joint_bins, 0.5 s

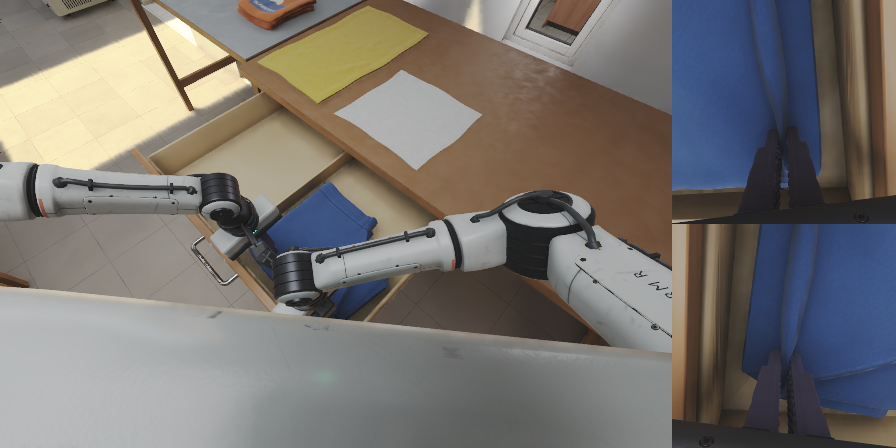R joints 59 -2 -109 93 53 -83 54, 287 49 46, 10 -9 -99, 76 -63 14, 7. L joints 66 46 -106 103 59 -56 -61, 406 192 46, 10 -9 -99, -76 63 -13, 8. Torso joints 377. Base. Head 6 60. Camera 136 6 673, 50 5 -87, 10 -100 0

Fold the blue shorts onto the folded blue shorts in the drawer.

127 128 130 128 130 130 126 10 133 127 123 128 134 126 127 14 128 128 128 128 128 128
